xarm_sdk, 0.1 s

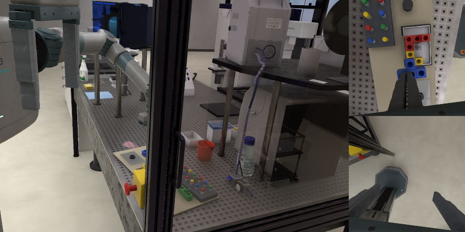R 358 -218 1446, 0 0 -100, 0 -100 0, 128. L 390 558 983, 1 0 -100, -70 -72 -1, 3. Base. Camera 623 -692 1597, -11 93 -34, 99 14 7
right.set_servo_cartesian([357.8, -218.5, 1446.2, 179.9, 0.1, 0.0])
right.set_gripper_position(850)
left.set_servo_cartesian([389.7, 557.5, 982.9, -179.5, -0.2, -44.3])
left.set_gripper_position(20)
base.move(0.0, 0.0, 0.0)

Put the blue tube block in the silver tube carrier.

right.set_servo_cartesian([358.1, -218.4, 1446.1, 179.9, 0.1, 0.0])
left.set_servo_cartesian([379.2, 531.1, 991.6, -179.6, -0.2, -10.3])
left.set_gripper_position(0)
base.move(-0.2, 0.1, 0.0)
